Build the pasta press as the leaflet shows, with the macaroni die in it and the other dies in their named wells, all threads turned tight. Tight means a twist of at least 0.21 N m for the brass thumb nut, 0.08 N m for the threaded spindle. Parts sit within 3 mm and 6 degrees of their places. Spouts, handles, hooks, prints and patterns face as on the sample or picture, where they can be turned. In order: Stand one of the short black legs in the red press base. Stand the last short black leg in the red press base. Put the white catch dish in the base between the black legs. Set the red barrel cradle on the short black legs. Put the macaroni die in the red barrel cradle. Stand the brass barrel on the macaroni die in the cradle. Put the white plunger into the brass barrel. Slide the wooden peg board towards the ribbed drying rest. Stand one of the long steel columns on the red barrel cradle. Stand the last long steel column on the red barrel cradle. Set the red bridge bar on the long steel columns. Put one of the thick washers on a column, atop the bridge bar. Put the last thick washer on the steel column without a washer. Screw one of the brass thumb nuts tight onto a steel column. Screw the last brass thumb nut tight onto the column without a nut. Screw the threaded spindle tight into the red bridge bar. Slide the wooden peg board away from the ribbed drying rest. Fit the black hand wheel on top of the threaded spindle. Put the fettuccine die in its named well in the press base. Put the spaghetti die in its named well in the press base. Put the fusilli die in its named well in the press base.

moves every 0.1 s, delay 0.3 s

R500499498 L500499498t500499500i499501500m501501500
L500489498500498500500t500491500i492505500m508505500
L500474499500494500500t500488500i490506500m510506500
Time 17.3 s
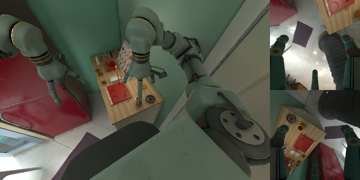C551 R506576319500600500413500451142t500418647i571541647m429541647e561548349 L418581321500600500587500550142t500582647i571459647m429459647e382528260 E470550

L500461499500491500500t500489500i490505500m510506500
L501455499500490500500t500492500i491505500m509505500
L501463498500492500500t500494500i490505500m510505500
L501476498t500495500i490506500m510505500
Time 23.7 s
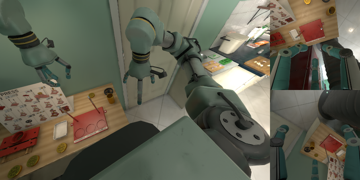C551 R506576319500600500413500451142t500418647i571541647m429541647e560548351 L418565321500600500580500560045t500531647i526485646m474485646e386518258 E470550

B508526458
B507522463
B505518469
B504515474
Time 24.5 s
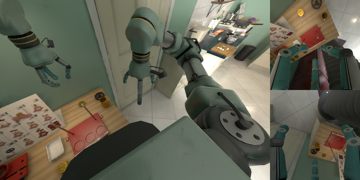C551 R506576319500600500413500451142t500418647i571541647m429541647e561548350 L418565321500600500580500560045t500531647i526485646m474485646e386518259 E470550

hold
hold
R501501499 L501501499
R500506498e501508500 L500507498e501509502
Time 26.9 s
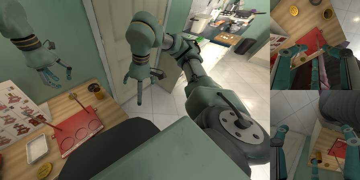C551 R506578319500600500413500451142t500418647i571541647m429541647e561548349 L417567321500600500580500560045t500531647i526485646m474485646e384518260 E470550

R500519499e500521500 L500519498e502523501
R500513499e500516500 L500513498e503518501
R500507499
hold
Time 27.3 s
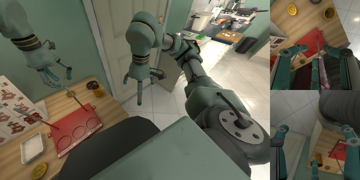C551 R506578319500600500413500451142t500418647i571541647m429541647e561548349 L417567321500600500580500560045t500531647i526485646m474485646e384518260 E470550

hold
hold
hold
E511498
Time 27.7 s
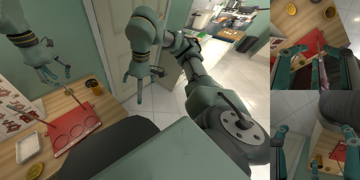C551 R506576319500600500413500451142t500418647i571541647m429541647e561547349 L417564321500600500580500560045t500531647i526485646m474485646e385517260 E470550

L500500499 E535495
E567490
E599485
E626481
E645478
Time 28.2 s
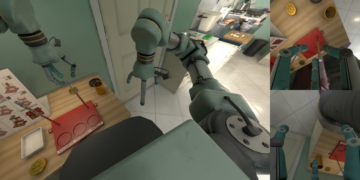C550 R513576318500600500409500458142t500418647i571541647m429541647e570548344 L425565327500600500585500553045t500531647i526485646m474485646e387518268 E475550

E652477
E649478
E634480
E610484
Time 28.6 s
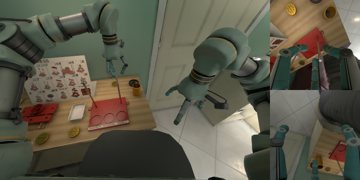C545 R557578298500600500401500510142t500418647i571541647m429541647e619549291 L486567351500600500600500502045t500531647i526485646m474485646e424520320 E506545

E577489
hold
hold
hold
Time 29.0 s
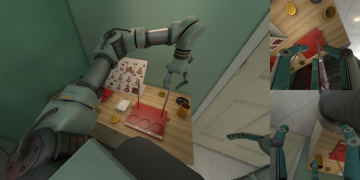C541 R586580256500600500421500562142t500418647i571541647m429541647e635551217 L554569339500600500586500449045t500531647i526485646m474485646e485522345 E538540

hold
hold
hold
hold
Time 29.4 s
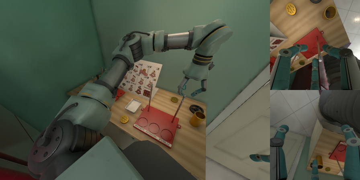C540 R589581247500600500428500569142t500418647i571541647m429541647e633552203 L565569333500600500580500440045t500531647i526485646m474485646e497522346 E544539

R509505498500504500500 L490502511501501501500
R521511497500508500500e503502472 L481505524502501502500
R537521495500514500500e503502455 L468508541504502503500
R548527494500519500500e501503449 L459511553505503503500
R555531493500522500500e499509450 L453513561505504504500
R556531493500522499500e498514456 L450514565506504504500
R549527494500519499500 L449514566506503505500
